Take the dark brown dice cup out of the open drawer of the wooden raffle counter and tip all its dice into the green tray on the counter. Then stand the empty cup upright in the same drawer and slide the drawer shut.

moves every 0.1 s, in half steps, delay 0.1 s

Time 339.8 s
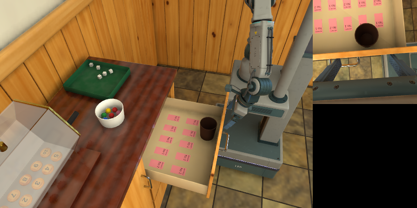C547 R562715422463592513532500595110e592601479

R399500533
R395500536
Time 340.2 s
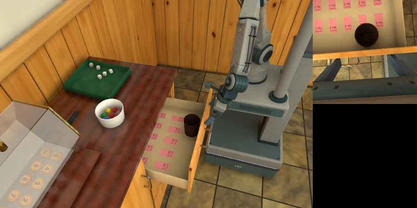C547 R541715429463592512532500595110e586601483

R395500536
R395500536
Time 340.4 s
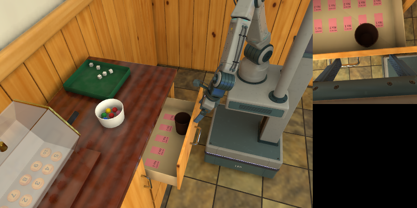C547 R530715433464592512532500595110e583602484

R403500533
R415500529
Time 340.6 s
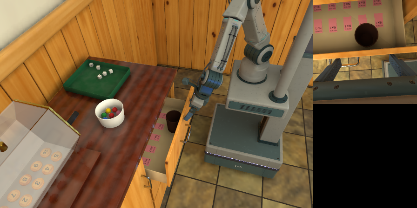C547 R519715437464592512532500595110e578604486

R429500524
R441498520
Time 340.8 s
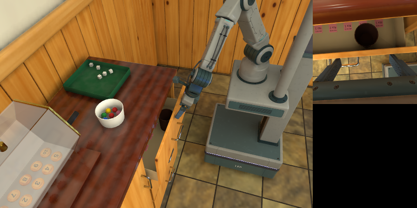C547 R509715440464592512532500595110e574606487

R458498515
R470500511
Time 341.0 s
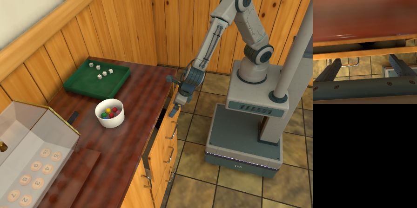C547 R503715442464592512532500595110e571607488

R480500507
R484500505
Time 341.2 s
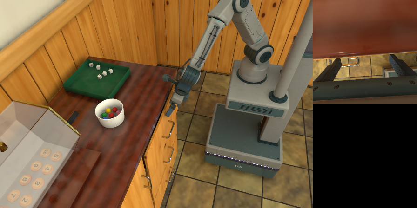C547 R500715443464592512532500595109e569608488

R492500502
hold
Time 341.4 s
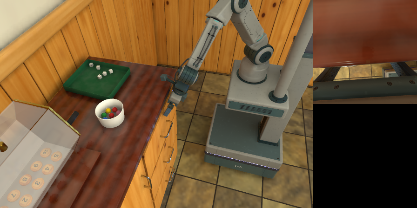C547 R498715444464592512532500595110e568608489

hold
R524486491
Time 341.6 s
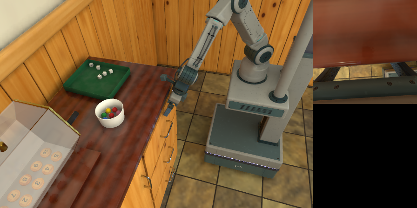C547 R498715444464592512532500595110e568608489

R555472480
R587460469
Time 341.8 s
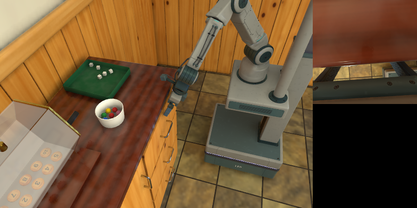C547 R499714443464592512532500595110e569608489

R593456469
R581462473
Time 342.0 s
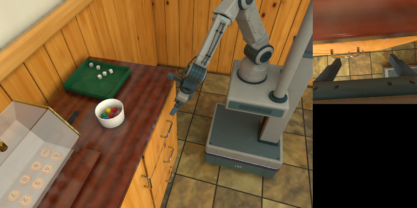C547 R508710440463592512532500595110e575604489

R559472482
R532486489
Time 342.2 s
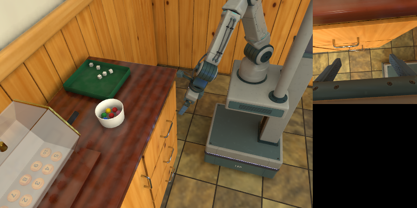C547 R517705437463592512531500595110e582601489

hold
hold
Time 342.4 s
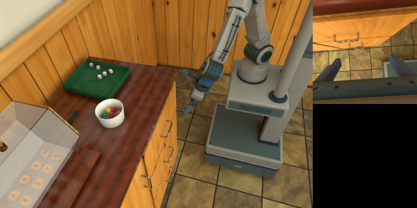C547 R521703436463592512532500595110e584600490

hold
hold
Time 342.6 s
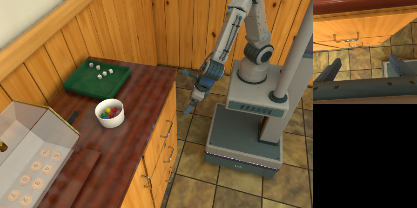C547 R521704436463592512532500595110e584600490

hold
hold
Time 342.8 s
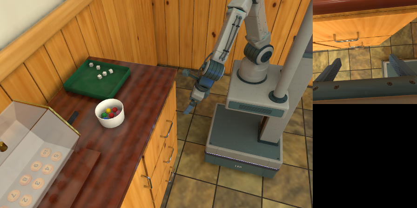C547 R521704436463592512532500595110e584600490

hold
hold
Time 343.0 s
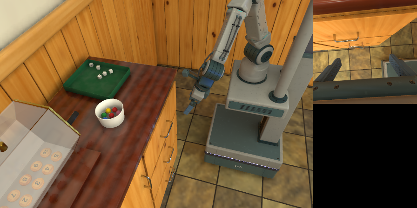C547 R521704436463592512532500595110e584600490

hold
hold
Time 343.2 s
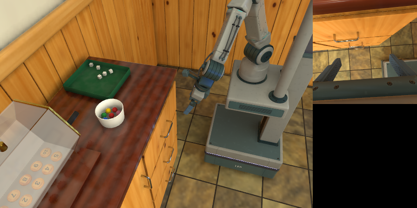C547 R521704436463592512532500595110e584600490

done
